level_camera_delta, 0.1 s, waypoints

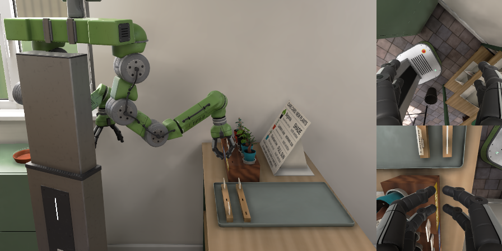R 158 662 1615, 16 99 2, -99 16 1, 10, tips 19 -13 146, 18 13 147, -18 13 147, -18 -13 147. L -414 680 1830, 0 100 0, 82 0 57, 126, tips 18 74 147, 18 -74 147, -18 -74 147, -18 74 147. Base. Camera 797, 0 31 95, 100 1 0

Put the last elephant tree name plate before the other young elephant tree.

R494530418499501504499t500500500i500499500m500499499r500500500 L500500500499501500500 B501499500
